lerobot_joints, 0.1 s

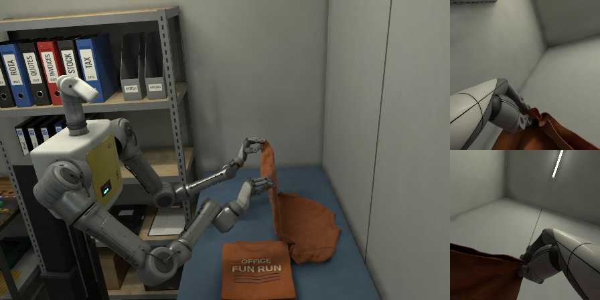R joints 42 10 -59 88 91 49 -66, 706 156 370, 90 44 -3, 3 1 100, 0, tips 17 41 135, 25 54 136, 6 53 136, -11 52 132. L joints 15 12 25 87 29 21 29, 677 576 371, 98 1 18, 14 -71 -70, 0, tips 17 -42 134, 27 -54 136, 7 -52 135, -11 -52 132. Torso joints 863. Base. Camera 729 -1127 1077, -13 91 -40, 99 12 -7
{"right_j1.pos": 42.4, "right_j2.pos": 10.3, "right_j3.pos": -59.0, "right_j4.pos": 88.3, "right_j5.pos": 90.7, "right_j6.pos": 49.4, "right_j7.pos": -66.3, "right_grip.pos": 0, "right_thumb_x.pos": 16.9, "right_thumb_y.pos": 41.2, "right_thumb_z.pos": 135.1, "right_index_x.pos": 25.5, "right_index_y.pos": 54.3, "right_index_z.pos": 135.8, "right_middle_x.pos": 6.2, "right_middle_y.pos": 52.6, "right_middle_z.pos": 136.4, "right_ring_x.pos": -11.0, "right_ring_y.pos": 51.7, "right_ring_z.pos": 131.7, "left_j1.pos": 15.0, "left_j2.pos": 11.8, "left_j3.pos": 25.3, "left_j4.pos": 87.1, "left_j5.pos": 28.6, "left_j6.pos": 21.0, "left_j7.pos": 29.2, "left_grip.pos": 0, "left_thumb_x.pos": 17.2, "left_thumb_y.pos": -42.5, "left_thumb_z.pos": 134.4, "left_index_x.pos": 26.8, "left_index_y.pos": -53.6, "left_index_z.pos": 135.6, "left_middle_x.pos": 6.7, "left_middle_y.pos": -51.5, "left_middle_z.pos": 135.3, "left_ring_x.pos": -11.1, "left_ring_y.pos": -51.6, "left_ring_z.pos": 131.5, "t1.pos": 862.7, "forward.pos": 0.0, "left.pos": 0.0, "turn_left.pos": 0.0}

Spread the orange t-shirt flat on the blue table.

{"right_j1.pos": 43.5, "right_j2.pos": 9.6, "right_j3.pos": -58.4, "right_j4.pos": 85.6, "right_j5.pos": 90.3, "right_j6.pos": 49.2, "right_j7.pos": -64.8, "right_grip.pos": 0, "right_thumb_x.pos": 22.7, "right_thumb_y.pos": 84.0, "right_thumb_z.pos": 111.8, "right_index_x.pos": 18.3, "right_index_y.pos": 29.9, "right_index_z.pos": 123.7, "right_middle_x.pos": 4.7, "right_middle_y.pos": 39.3, "right_middle_z.pos": 128.7, "right_ring_x.pos": -11.0, "right_ring_y.pos": 51.6, "right_ring_z.pos": 131.7, "left_j1.pos": 17.0, "left_j2.pos": 12.4, "left_j3.pos": 24.9, "left_j4.pos": 84.1, "left_j5.pos": 28.9, "left_j6.pos": 21.9, "left_j7.pos": 28.7, "left_grip.pos": 0, "left_thumb_x.pos": 22.8, "left_thumb_y.pos": -82.2, "left_thumb_z.pos": 112.3, "left_index_x.pos": 17.7, "left_index_y.pos": -29.5, "left_index_z.pos": 123.3, "left_middle_x.pos": 5.3, "left_middle_y.pos": -39.9, "left_middle_z.pos": 128.5, "left_ring_x.pos": -11.1, "left_ring_y.pos": -52.4, "left_ring_z.pos": 131.5, "t1.pos": 862.7, "forward.pos": -12.3, "left.pos": -1.6, "turn_left.pos": 0.2}
